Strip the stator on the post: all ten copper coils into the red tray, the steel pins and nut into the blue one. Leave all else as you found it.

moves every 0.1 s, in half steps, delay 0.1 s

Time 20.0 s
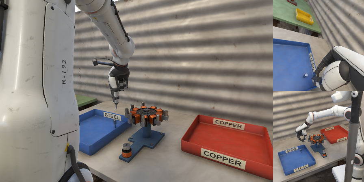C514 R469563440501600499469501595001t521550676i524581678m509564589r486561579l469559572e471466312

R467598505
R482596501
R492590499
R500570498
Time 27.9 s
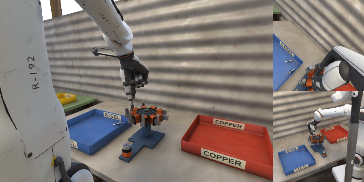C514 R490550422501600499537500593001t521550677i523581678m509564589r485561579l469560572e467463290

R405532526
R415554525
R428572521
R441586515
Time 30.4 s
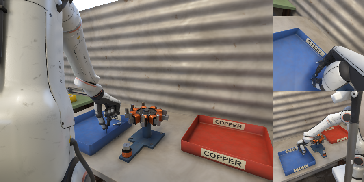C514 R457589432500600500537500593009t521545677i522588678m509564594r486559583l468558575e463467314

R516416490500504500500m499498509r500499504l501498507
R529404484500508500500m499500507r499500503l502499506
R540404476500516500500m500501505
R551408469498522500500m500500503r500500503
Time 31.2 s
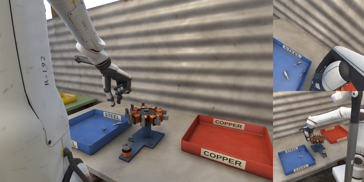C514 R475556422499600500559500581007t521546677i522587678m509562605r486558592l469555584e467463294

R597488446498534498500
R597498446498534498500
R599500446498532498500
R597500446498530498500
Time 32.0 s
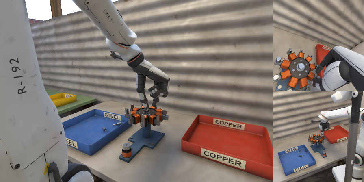C514 R515555401499600500587501550007t521546677i522587678m509562605r486557594l470555585e466463283

R527540484
R509540495
R502536498
R500522498
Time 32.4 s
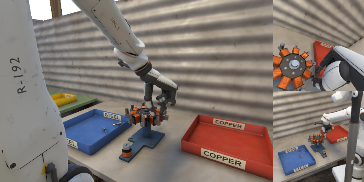C514 R520563398499600500588501548007t521546677i522587678m509562605r486557594l470555585e466463285

R500510498
R500502498
hold
hold
Rt500505500i501494500
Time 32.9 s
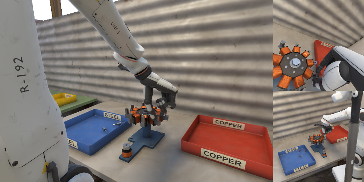C514 R520566398500600500588500548007t521546677i522587678m509562605r486557594l470555585e466463286

hold
Rt500505500i501494500
Rt500504498i500495498
Rt501512496i502488495m500500497r500501497l501501497
Rt502519494i503481493m500499495r500500496l501501496
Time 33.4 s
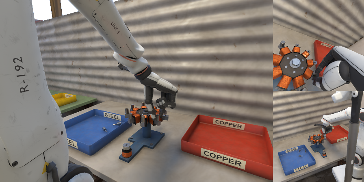C514 R520565398500600500588500548002t521549677i523583679m509562605r486557594l470555585e466463286

R500492498t502520494i503480493m500500495r500500496
R500478498m500500495r500500496l501501496
R500468500m500500496r500500496
R500458500t502519493m500500496r500501496l500501497
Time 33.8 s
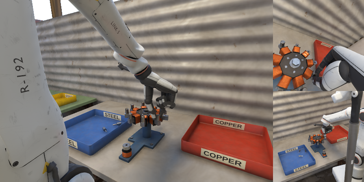C514 R520565398500600499588501547000t522550677i522582678m509562599r486557589l470557580e466463285

R498448498m500500496r500501496l500501497
R496448497m500500496r500501496l500501497
R479464505m500500496r500501496l500501497
R449474518m500500496l500501497
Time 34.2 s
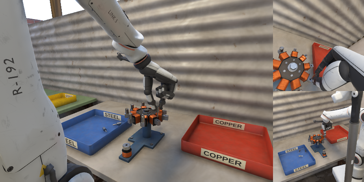C514 R520555398500600500588500547000t522550676i522582678m509562594r486558584l470558575e465463282

R422480531m500501496r499502498
R405488538
R397500539
R395502540m500501499r500502499
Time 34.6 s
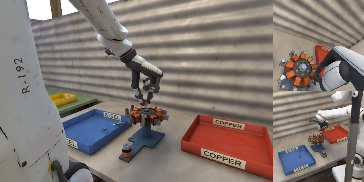C514 R505550404500600500588500547001t522550676i522582678m509563590r486560580l469559573e467463284

R395502540
R395506540
R399518539
R403534536
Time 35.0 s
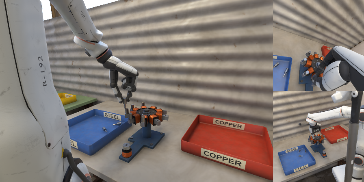C514 R482551413501600500588499547001t522550676i522582678m509564589r486561580l469559572e467463293

R410554533
R420570530
R431582528
R440592523
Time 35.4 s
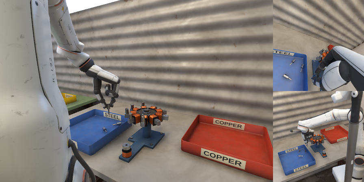C514 R462561420501600499588500547001t522550676i522582678m509564589r486561580l469559572e462464306

R455596515
R474600508
R490588502
R498568500
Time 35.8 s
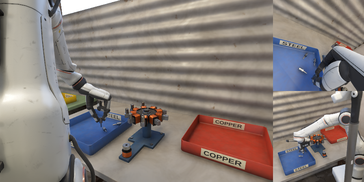C514 R452582424501600499588500547001t522550676i522582678m509564589r486561580l469559572e456469319

R502538498
R503514496
hold
hold
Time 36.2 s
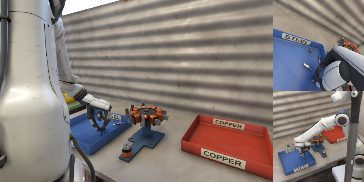C514 R451592424500600499588501547001t522550676i522582678m509564589r486561580l469559572e455471323

hold
Rt501510498i502490497
Rt499500500i500499500
Rt500499500i500501500
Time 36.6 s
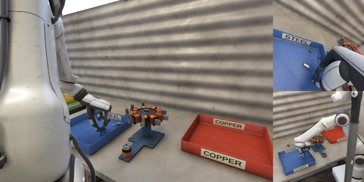C514 R451592424500600499588501547002t521550677i523582678m509564589r486561580l469559572e455471323

Rt500499500i499501500
Rt501499499i500502499
Rt501498499i500503499
hold
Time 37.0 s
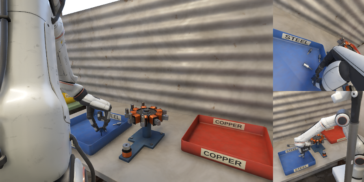C514 R451592424500600499588501547005t522547676i522584678m509564589r486561580l469559572e455471323

Rt500499500i499503500m500499502r500499502l500499502
R502488498m500500503r500500505l500499504
R502470498m500498509r500497508l500498504
R509444495500504500500i500499500m500499506r500499504l502496505
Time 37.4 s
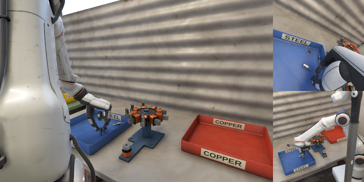C514 R451589424500600500588501548008t522546676i522588678m509563593r486560585l469558576e455470321

R518420487500510500500i500499500m499499509r500496506l501498505
R534408479500516500500m499500507r500498505
R547410473500522500500m500500507l500500503
R558418466500528500500r500500503l501500503
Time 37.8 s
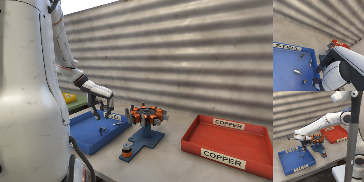C514 R457573422500600500592500540007t522546676i522588678m509562602r486556591l469556581e458467315

R564426463498532500500m500500502r500501502
R573436459498534500500l501500502
R582448456498534498500l500500501
R587466451498534498500
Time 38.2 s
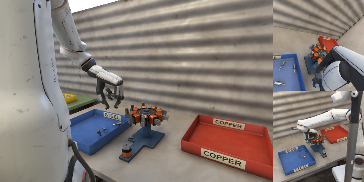C514 R471558414499600501599501517007t522546676i522587678m509562605r486557594l470555584e463465307

R591480447498536498500
R593494448498534498500
R595500448498530498500
R588508451498526498500
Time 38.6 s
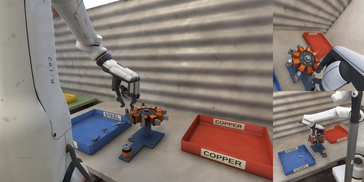C514 R491555404499600501600501492007t522546676i522587678m509562605r486557594l470555584e466463301

R573520459498520498500
R551532471498512498500
R527538484498506498500
R507538493
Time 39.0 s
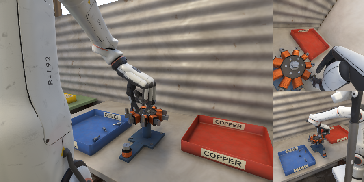C514 R504559397499600501598501480007t522546676i522587678m509562605r486557594l470555584e468463298

R500534498
R500524498
hold
hold
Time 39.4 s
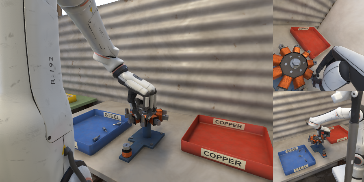C514 R505566396500600500598500480007t522546676i522587678m509562605r486557594l470555584e468464301

hold
Rt499503500i500496500
Ri501496500m499500500
Ri501495500m500500501
Rt500498500i500496500
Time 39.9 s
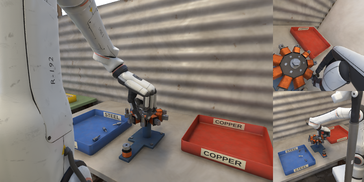C514 R505566396500600500598500480003t521548676i522584678m509562605r486557594l470555584e468464301

Rt501501500i500498499
Rt501509498i501491497m500500496r500500497l501501498
R500500498t502517495i503485494r500500496l501501496
Rt501512497i502488496m500500495r500500496
